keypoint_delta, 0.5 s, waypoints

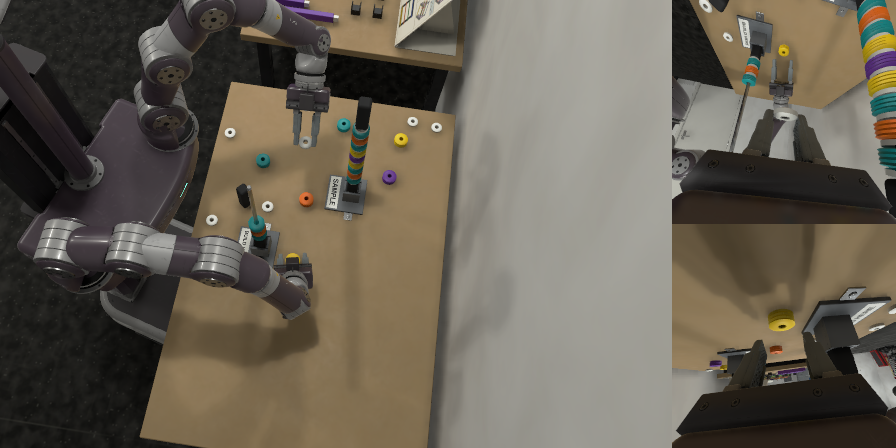R -53 1511 514, -5 71 70, -100 0 -6, 52. L -22 1229 713, -6 70 -71, 99 -2 -10, 30. Base. Camera 1568, 4 93 38, 100 -4 0

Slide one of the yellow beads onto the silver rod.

R500500500 L431412344400501513433499549 B500500500
